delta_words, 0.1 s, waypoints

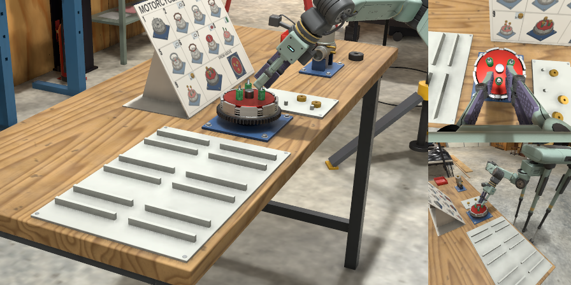R 126 515 1558, -57 79 24, 38 -1 93, 24. Base. Camera 626, 1 40 92, 100 -2 0

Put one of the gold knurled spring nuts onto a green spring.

R right 8 up 26 away 51 tipaway 2 ccw 10 tipright 11 open 12 B500500500
